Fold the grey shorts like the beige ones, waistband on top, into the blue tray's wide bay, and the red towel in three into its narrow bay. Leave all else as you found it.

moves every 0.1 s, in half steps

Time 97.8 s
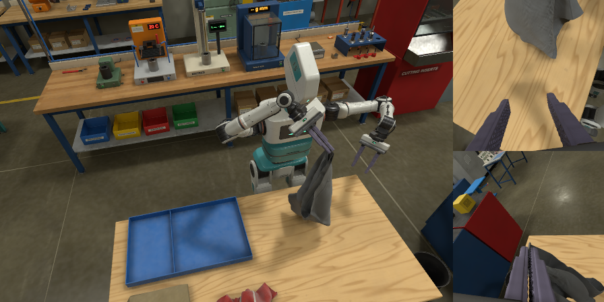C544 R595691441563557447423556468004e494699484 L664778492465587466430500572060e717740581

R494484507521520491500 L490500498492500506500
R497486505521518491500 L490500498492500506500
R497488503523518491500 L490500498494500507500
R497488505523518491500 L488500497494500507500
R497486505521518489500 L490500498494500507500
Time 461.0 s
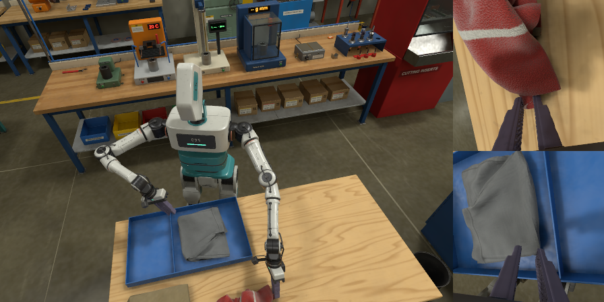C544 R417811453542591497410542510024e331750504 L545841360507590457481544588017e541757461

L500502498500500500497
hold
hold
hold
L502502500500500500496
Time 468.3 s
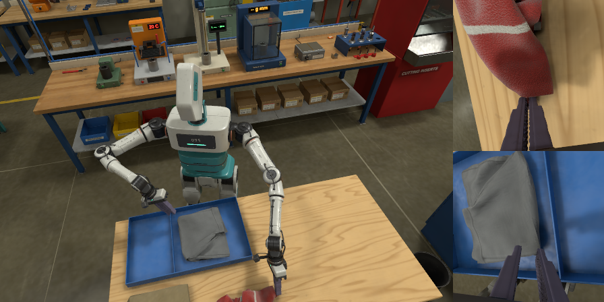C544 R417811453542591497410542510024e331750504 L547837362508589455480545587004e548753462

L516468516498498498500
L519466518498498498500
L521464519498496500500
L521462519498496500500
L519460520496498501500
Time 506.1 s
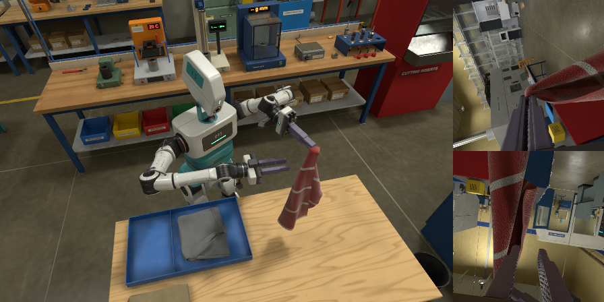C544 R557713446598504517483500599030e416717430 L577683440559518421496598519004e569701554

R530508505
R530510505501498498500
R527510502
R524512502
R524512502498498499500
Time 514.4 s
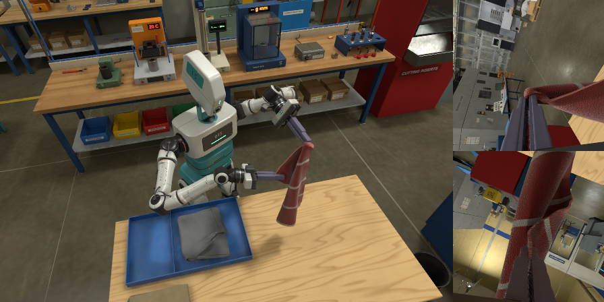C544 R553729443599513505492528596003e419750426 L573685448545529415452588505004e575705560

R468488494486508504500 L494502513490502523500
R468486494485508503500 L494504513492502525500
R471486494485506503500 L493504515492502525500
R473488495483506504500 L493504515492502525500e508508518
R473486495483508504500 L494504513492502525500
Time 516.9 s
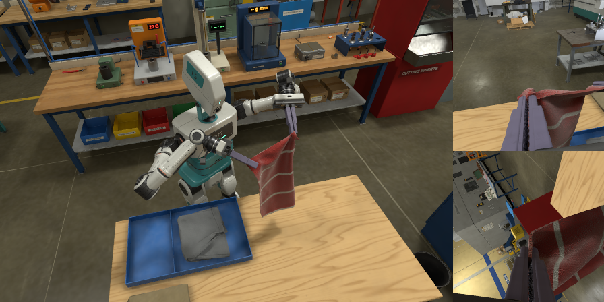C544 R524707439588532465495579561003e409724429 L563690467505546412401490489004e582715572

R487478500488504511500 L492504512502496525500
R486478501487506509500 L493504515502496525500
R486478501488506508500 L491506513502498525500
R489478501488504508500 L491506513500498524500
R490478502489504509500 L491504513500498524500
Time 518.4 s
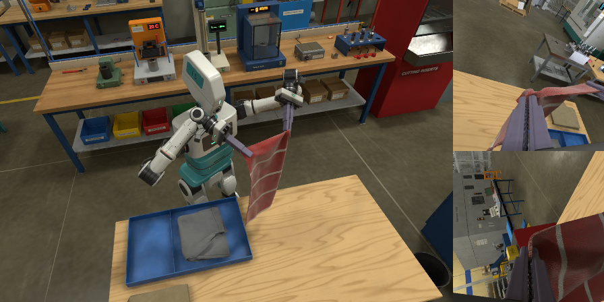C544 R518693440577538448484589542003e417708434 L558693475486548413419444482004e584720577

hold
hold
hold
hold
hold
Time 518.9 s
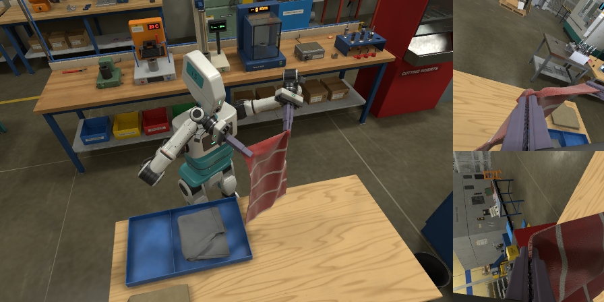C544 R518693440577538448485589542003e417708434 L558693475486548413419444482004e584720577

hold
hold
hold
hold
hold
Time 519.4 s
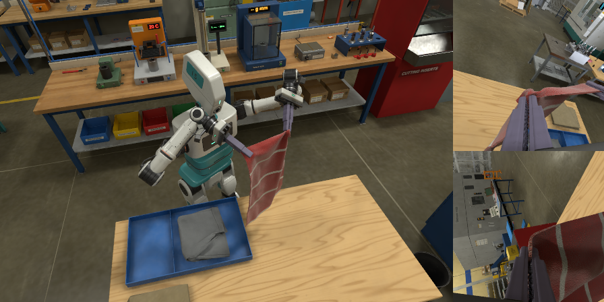C544 R518693440577538448485589542003e417708434 L558693475486548413419444482004e584720577

hold
hold
hold
hold
hold
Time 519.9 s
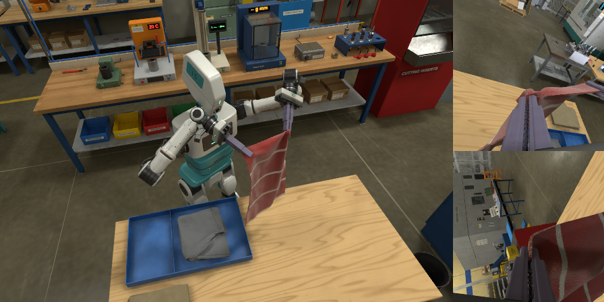C544 R518693440577538448485589542003e417708434 L558693475486548413419444482004e584720577

hold
hold
hold
hold
hold
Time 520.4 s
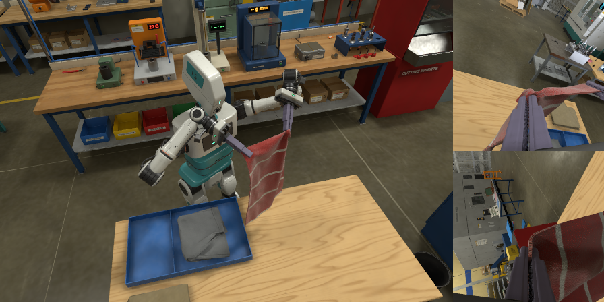C544 R518693440577538448485589542003e417708434 L558693475486548413419444482004e584720577

hold
hold
hold
hold
hold
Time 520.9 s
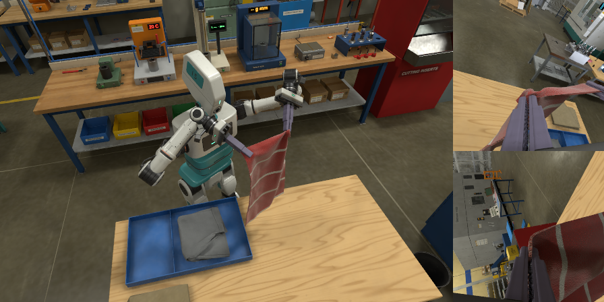C544 R518693440577538448485589542003e417708434 L558693475486548413419444482004e584720577

hold
hold
hold
hold
hold
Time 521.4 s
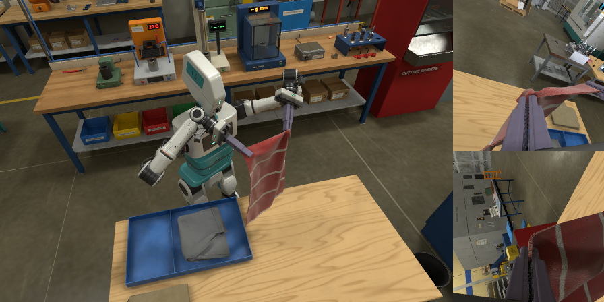C544 R518693440577538448485589542003e417708434 L558693475486548413419444482004e584720577

hold
hold
hold
hold
hold
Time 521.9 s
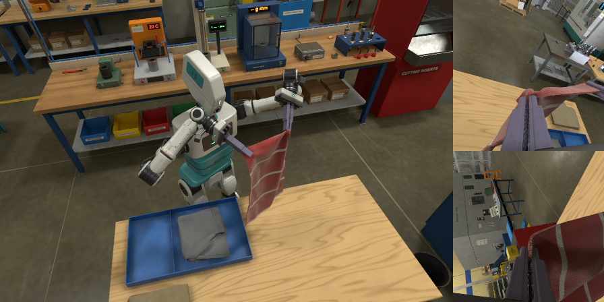C544 R518693440577538448485589542003e417708434 L558693475486548413419444482004e584720577

hold
hold
hold
hold
hold
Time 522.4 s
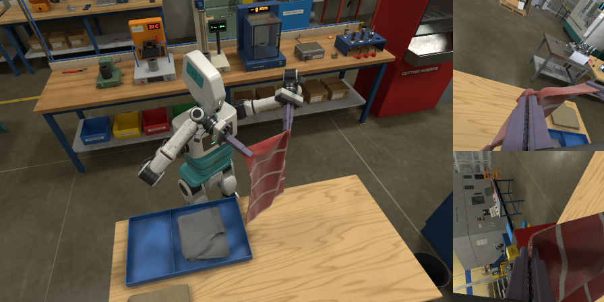C544 R518693440577538448485589542003e417708434 L558693475486548413419444482004e584720577

B500500505
B499500514
B498500523
B498500531
R501498501 B498500540
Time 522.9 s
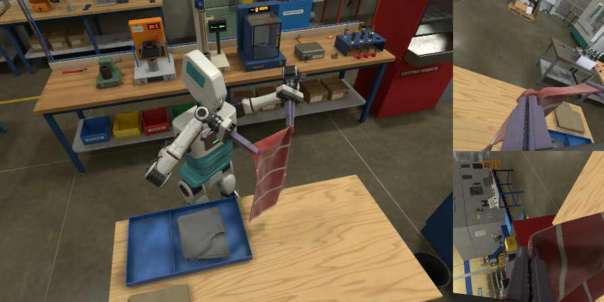C544 R526693446581537455481589541003e424708432 L564693484493548412421444476004e582720586

L501500501499498501500 B497500548
R501500501 B496500554
B496500561
R500500503 L501498502 B496499567
B496499571
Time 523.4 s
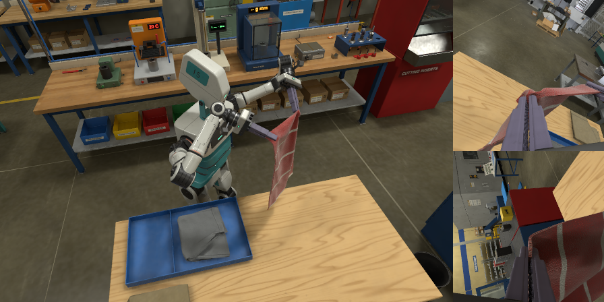C544 R548693466589537474473589535003e450707429 L575693512514547413429443458004e571720614

B495500575
L499500503 B495500578
R499498503 B495500580
B495500581
L499500498 B495499581
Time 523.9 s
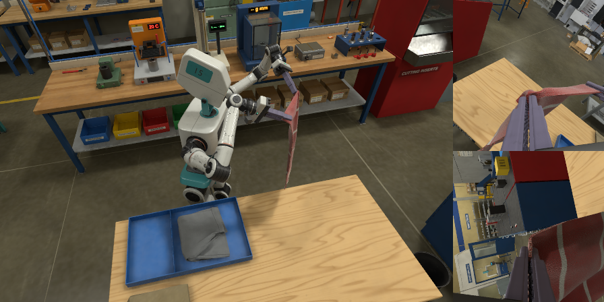C544 R567693499593537502463590525003e484707435 L580693551539547421445443439004e545720647

B495499580
B495500578
B495500574
B496500570
B496500565
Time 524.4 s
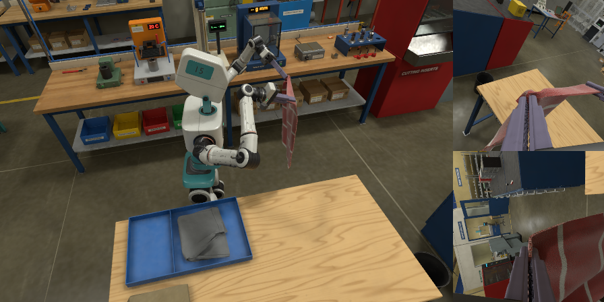C544 R576693534588537528458590514003e515707450 L573693588560547435464443426004e512720670

B496500559
L500500498 B496499553
B497499546
R501500496 B498500538
B499500529
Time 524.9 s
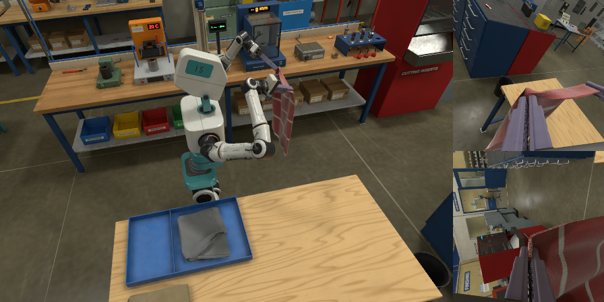C544 R576693556582537543456590506003e532707464 L564693609570547447478443421004e487720680

B499500520
L500500498 B499500512
R499500496 L501500496 B501500504
B507500500
B517500499
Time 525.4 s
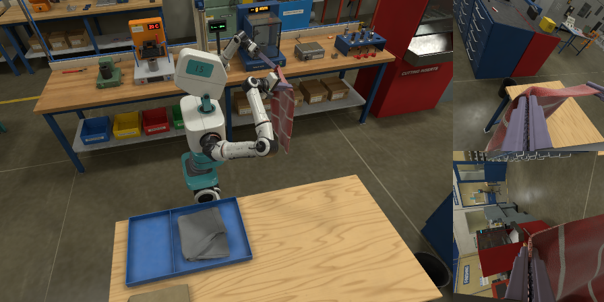C544 R577693560581537546456590505003e537708467 L563693612572547449480443420003e483720681

B528500500
B538500500
B546500500
L504500501500502500500 B553500500
L502500500 B559500500
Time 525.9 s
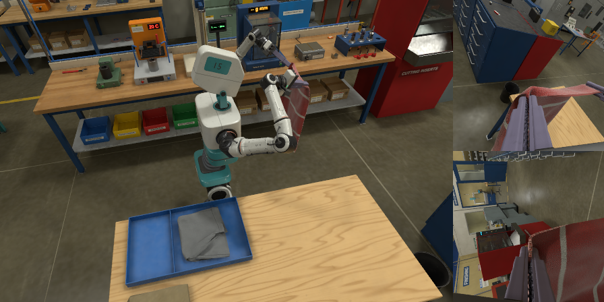C544 R600693566581537546456590505003e558708472 L587693618572547448480443420003e504720686

B563500500
B566500500
B567500500
B567500500
B564500500
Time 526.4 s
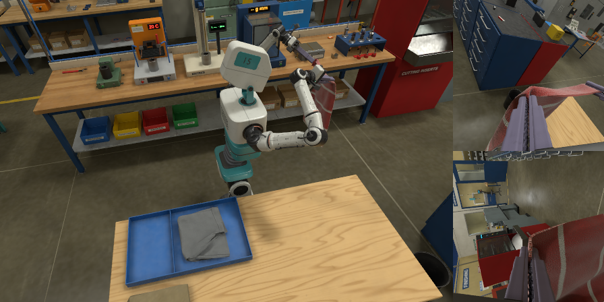C544 R636693575581537546456590505003e593708481 L623693627572547448480443420003e539720695

B561500500
B556500500
B549500500
B541500499
B533500499
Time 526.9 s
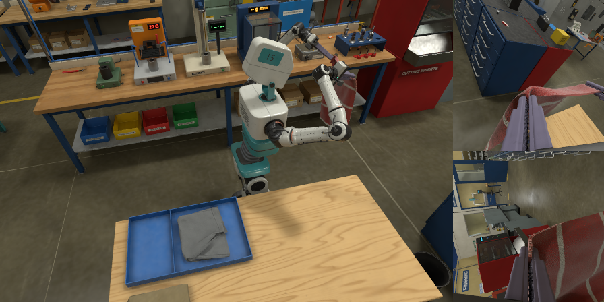C544 R663693582581538546456589505003e621708488 L650693634571547448479443420003e568720703

B523500500
B513500501
B504500499
B500500495
B500500489
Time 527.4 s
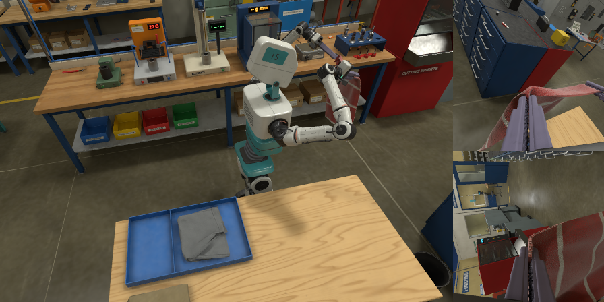C544 R667693582581537545456590505003e627708489 L654693634571547447478443420003e575720704

B501500482
B502500475
L502500498 B502500469
B503500463
R500500498 B503500457
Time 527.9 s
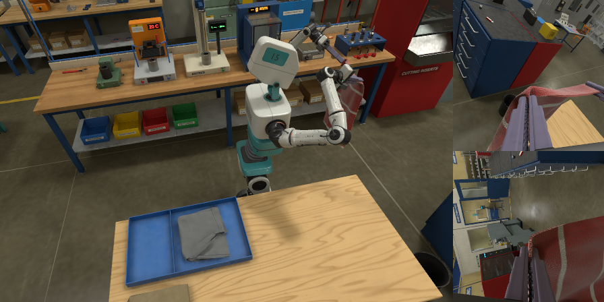C544 R668693567586537535457590510003e618708481 L661693620565547440470443423004e588720700

B503500451
R500500498 L500500498 B503500446
B503500441
B503500436
B503500432
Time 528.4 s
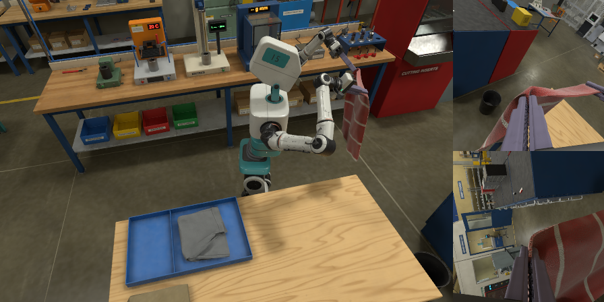C544 R664693539591538515460590519003e597708467 L669693592550547427454443432004e615720687

B504500429
B504499425
R500500498500502500500 B504499422
B504500420
B505500419
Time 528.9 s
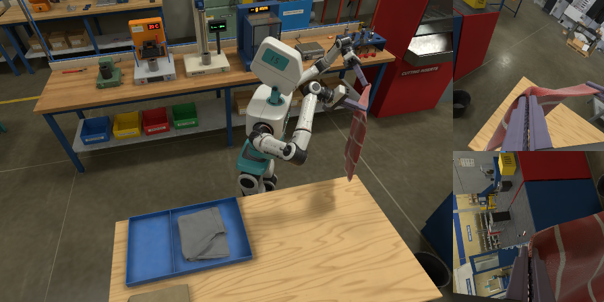C544 R649693504592538488467590530003e565708455 L670693554526547416436443448003e645720661

B505500417
R500500500 L499500498 B504500416
B504500416
B505499417
B505499417
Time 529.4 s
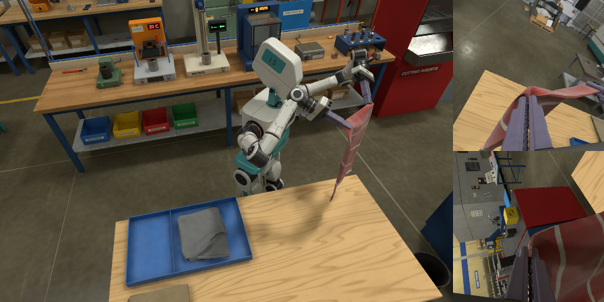C544 R623693474583538459479590539003e527708454 L658693514498547412423443471003e668720624

B504500419
B504500421
B504500423
B504500426
B504500430
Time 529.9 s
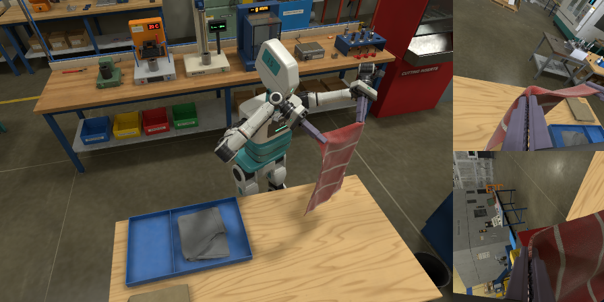C544 R591693454568538437491590543003e493708463 L636693483473547416418443495003e678720584

B504499434
B503499438
L502500501 B503500442
B503500448
R504500502 B503500453
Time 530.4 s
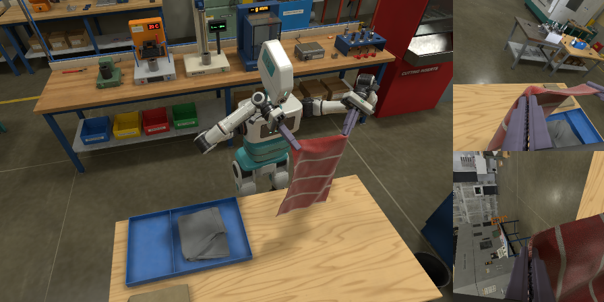C544 R564693446552538423501590544003e469708477 L614693464455547424419443513003e677720552

B502500459
R500500500501500498500 B501500465
L501498502 B501500471
B501500477
R502498500 B501500484
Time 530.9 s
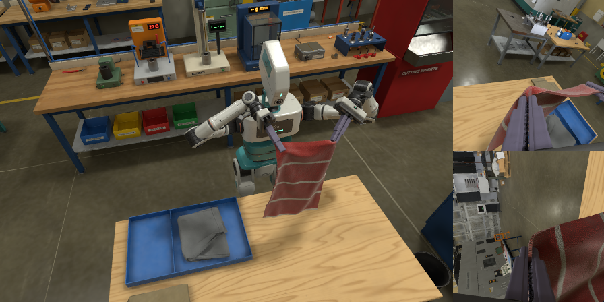C544 R549693445543538418506589544003e458708487 L601693456446547430421443523003e673720535

L502500500 B501500491
R502500500
hold
hold
hold
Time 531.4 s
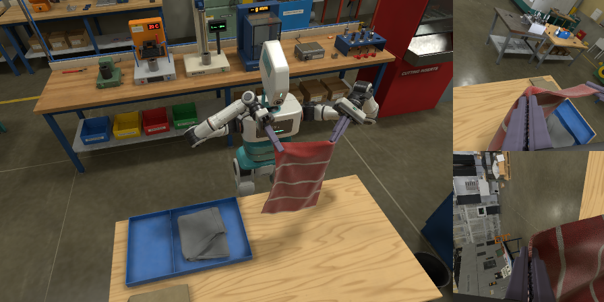C544 R548693445542538417507589544003e457708488 L601693456446547430421443524003e673720533

hold
hold
hold
hold
E500503
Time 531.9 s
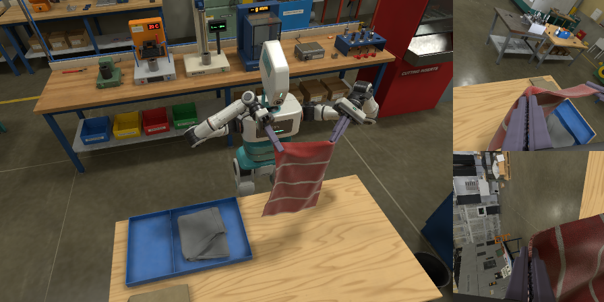C544 R548693445542538417507589544003e457708488 L601693456446547431421443524003e673720533

E500521
E500549
E500574
E500582
E500568
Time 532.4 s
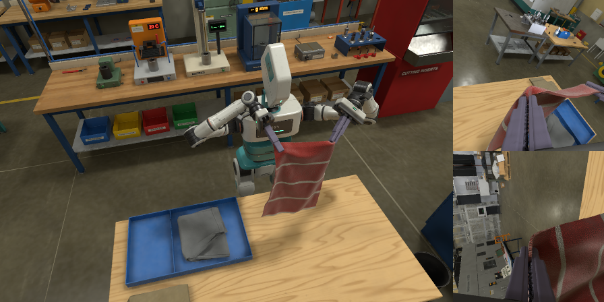C544 R548693445542538417507589544003e457708488 L601693456446547431421443524003e673720533

hold
hold
hold
hold
hold
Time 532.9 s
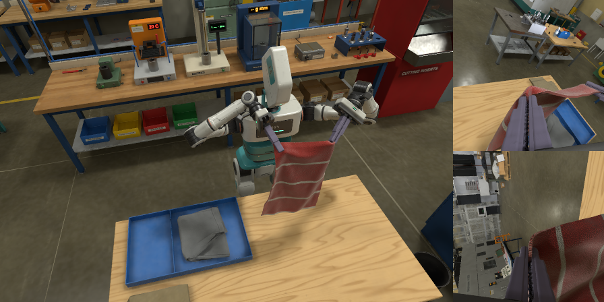C544 R548693445542538417507589544003e457708488 L601693456446547431421443524003e673720533

hold
hold
hold
hold
hold
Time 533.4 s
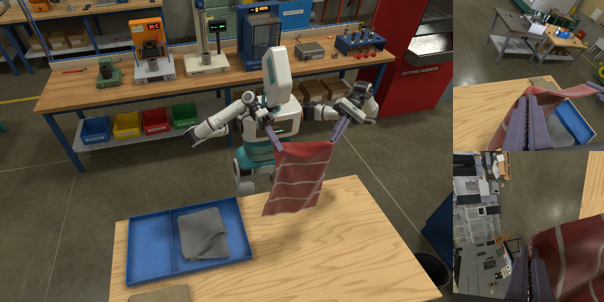C544 R548693445542538417507589544003e457708488 L601693456446547431421443524003e673720533

hold
hold
hold
R499506514506500501500 L501506515505498505500
R496512528512498502500 L500512529512496511500
R497512534514496501500 L501514533516496514500
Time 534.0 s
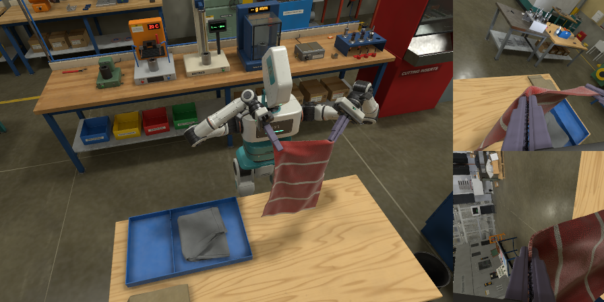C544 R548695448543542420505587549003e457707489 L601695460444548432424438519003e674721534

R497514532516498501500 L501514533516496514500
R496516530516498503500 L501516533516496514500
R497516532516496503500 L501516533514496513500
R497518532516496503500 L500518531514494513500
R495518532516498503500 L498518530516496514500
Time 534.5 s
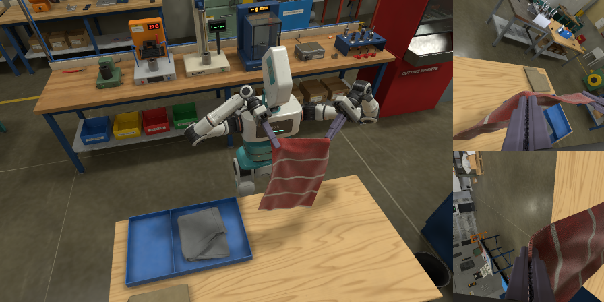C544 R547699457544554428502579561003e458705489 L601699468441550436432427506003e678724539

R496518530516498503500 L500518531516496514500
R496518530516498503500 L499518533516496514500
R497520532516496501500 L497520532516496514500
R495520532516496503500 L498520530514496513500
R494520529516498503500 L496520530514496513500
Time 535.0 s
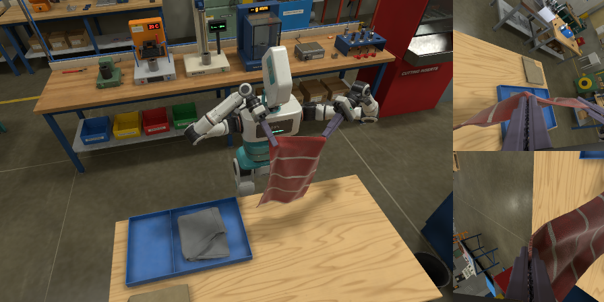C544 R546705465544565438498570571003e458705489 L600705477437550440442419493003e681728545

R496520530516498503500 L496520530516496514500
R496522530513498505500 L496522530514496511500
R494522529513498507500e494488511 L494522529514498509500
R494522529513498507500e490482518 L494522529515498507500
R494522529513500507500e495486513 L493522531515498507500
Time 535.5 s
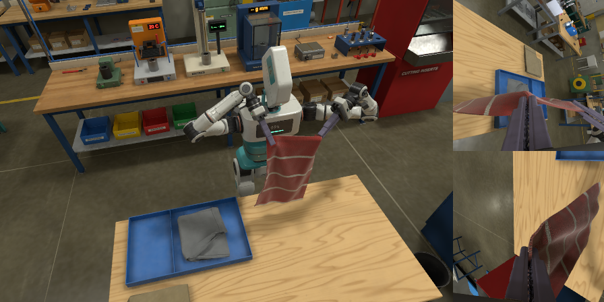C544 R544711474541574447493561579003e457703491 L599711485434552445450416480003e684731551

R494524529513500507500e503492505 L496524530513500507500
R494526529514498509500e500490508 L496526530513500507500
R494526529514498509500e495486513 L494526529515498505500
R494524529513500507500e496490509 L494526529515498505500
R494526529513500507500e502496502 L494526529515500507500
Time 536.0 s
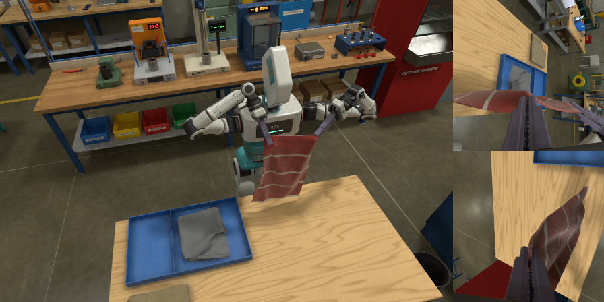C544 R542718482535583456489550586003e456700494 L597718493432555451456416468003e686733557

R494528529513500507500 L494526527513500507500
R494528529513498507500 L494528527513498507500
R494528529512498509500 L492528529515498507500
R492530529514500509500 L492530529515498507500
R495528525513500507500 L495528525513500505500
